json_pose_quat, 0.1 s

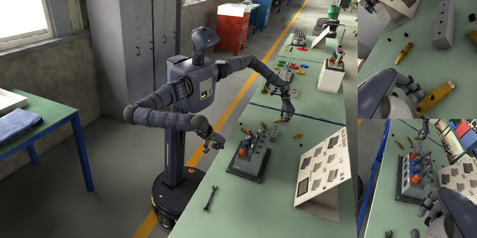R 419 -368 1089, 0 1 -100, 21 98 1, 11, tips 18 28 107, 17 66 108, 7 43 74, -10 40 66, -21 39 60. L 466 530 872, 0 0 -100, -77 64 0, 28, tips 15 -25 124, 23 -68 126, 6 -68 125, -10 -41 66, -22 -39 60. Base. Camera 883 -1178 1823, -54 66 -53, 76 65 3
{"right": {"position": [0.419, -0.368, 1.089], "rotation": [0.001, 0.105, 0.994, 0.003], "gripper": 0.011, "thumb": [0.018, 0.028, 0.107], "index": [0.017, 0.066, 0.108], "middle": [0.007, 0.043, 0.074], "ring": [-0.010, 0.040, 0.066], "little": [-0.021, 0.039, 0.060]}, "left": {"position": [0.466, 0.530, 0.872], "rotation": [0.001, 0.423, -0.906, 0.000], "gripper": 0.028, "thumb": [0.015, -0.025, 0.124], "index": [0.023, -0.068, 0.126], "middle": [0.006, -0.068, 0.125], "ring": [-0.010, -0.041, 0.066], "little": [-0.022, -0.039, 0.060]}, "base": [0.000, 0.000, 0.000]}

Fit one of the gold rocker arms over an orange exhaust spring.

{"right": {"gripper": 0.012, "thumb": [0.018, 0.028, 0.106], "index": [0.018, 0.066, 0.108]}, "left": {"position": [0.467, 0.530, 0.866], "rotation": [0.000, 0.423, -0.906, -0.001], "thumb": [0.015, -0.026, 0.124], "index": [0.023, -0.069, 0.126], "middle": [0.006, -0.069, 0.125], "little": [-0.021, -0.040, 0.059]}}
